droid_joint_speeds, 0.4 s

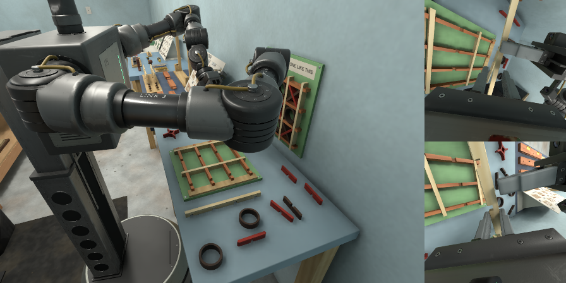R joints 87 22 -81 90 -62 25 146, 524 11 206, -24 66 -71, -24 67 70, 19. L joints 104 33 -105 131 -35 -16 23, 464 19 220, 24 -67 -70, 24 -66 71, 30. Torso joints 718. Base. Camera 335 -702 563, 11 83 -55, 99 -16 -3

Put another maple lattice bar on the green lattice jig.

[0.00, 0.00, 0.00, -0.01, 0.00, 0.00, -0.01, 0.92, -0.09, -0.09, -0.01, -0.09, 0.02, -0.05, -0.05, 0.73, 0.000, 0.000, 0.000, 0.000]
